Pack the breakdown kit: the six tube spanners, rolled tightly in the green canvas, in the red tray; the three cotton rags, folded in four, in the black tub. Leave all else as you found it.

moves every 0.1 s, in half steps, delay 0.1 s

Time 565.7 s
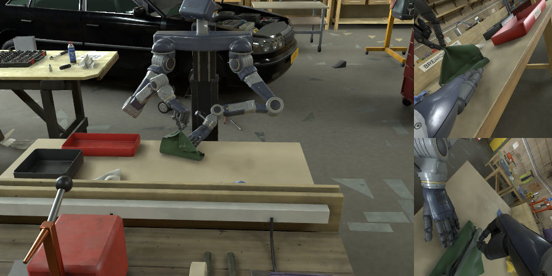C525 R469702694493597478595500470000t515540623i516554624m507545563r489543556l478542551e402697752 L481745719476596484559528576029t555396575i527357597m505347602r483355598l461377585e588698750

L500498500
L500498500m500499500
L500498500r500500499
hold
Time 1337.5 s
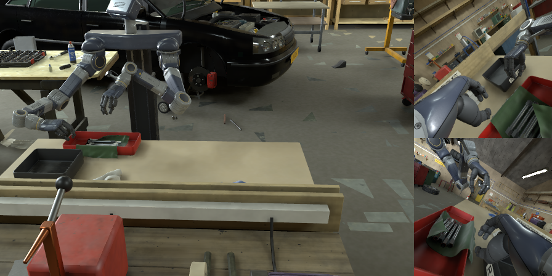C525 R334712693557582510582445483022t515528625i524566625m506565625r490540566l478539560e301690762 L381688711486597482543522587022t515472624i524435625m506435625r490460566l479461559e464689740

L520516537514504485500e489510503
L515512528509504490500e492506503
L511506518507502493500e494504500
L507502510
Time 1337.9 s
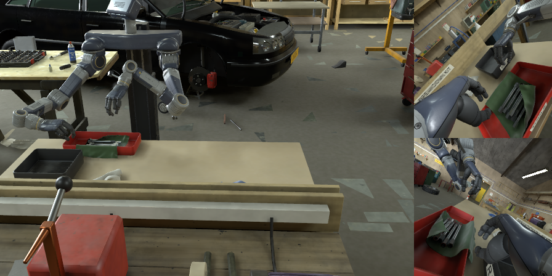C525 R334712693557582510582445483022t515528625i524566625m506565625r490540566l478539560e301689762 L385691718495599491547510588022t515472624i524435625m506435625r490460566l479461559e462690741

hold
hold
R510500507497500506500t500497500i500503500m500503500 L500502503
R520500511496500513500t500488500i500511500m500512500 L500504506
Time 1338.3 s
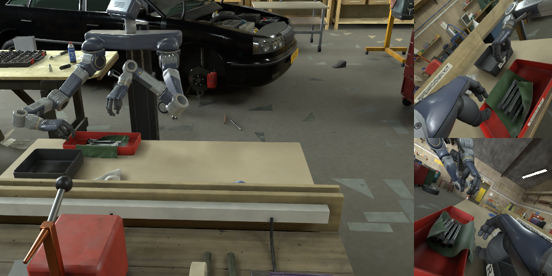C525 R334712693556582510582446483022t515528625i524566625m506565625r490540566l478539560e301690763 L385692719496600492547509588022t515472624i524435625m506435625r490460566l479461559e462690741

R530500514494500519500t500487500i500513500m500513500 L500506508500498500500
R536500517491500522500 L499506510500496500500
R539500517492500523500 L499508510500496500500
R539500517492500523500 L499510510500496500500
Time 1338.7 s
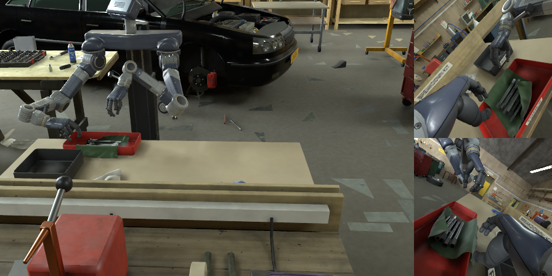C525 R340713696544590505589457486048t515516625i524579625m506578626r490540566l478539560e302695767 L385693720496600492546508589022t515472624i524435625m506435625r490460566l479461559e461691741

R537502515492502523500 L498510509500496500500
R537504515492502523500 L498508509500496500500
R537506513492502520500 L498508509500496500500
R537510513495502514500e502506507 L499508507
